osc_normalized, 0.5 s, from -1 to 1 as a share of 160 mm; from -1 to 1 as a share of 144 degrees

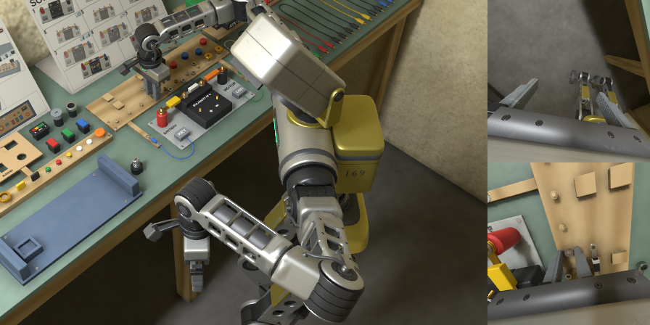R 425 -409 890, 0 0 -100, 71 -71 0, 22. L 293 312 1115, 0 0 -100, 0 -100 0, 110. Base. Camera 277 1031 2279, -6 -64 -76, -100 5 4

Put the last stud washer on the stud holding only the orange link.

[0.001, 0.000, 0.030, 0.000, 0.000, -0.003, 1.00, 0.000, 0.000, 0.000, 0.000, 0.000, 0.000, -1.00, 0.000, 0.000, 0.000]
